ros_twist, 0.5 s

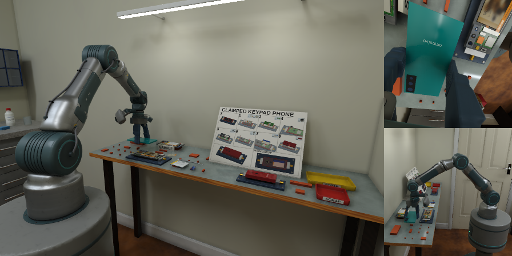R 608 162 61, -11 -1 -99, -99 1 11, 76. Base. Camera -331 -626 405, 88 42 -22, 43 -90 1

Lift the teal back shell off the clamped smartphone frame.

twist: {linear: {x: 0.146, y: 0.167, z: -0.008}, angular: {x: -0.01, y: 0.00, z: -0.02}}
gripper: {position: 0.068}
cmd_vel: {linear: {x: 0.000, y: 0.000}, angular: {z: 0.000}}
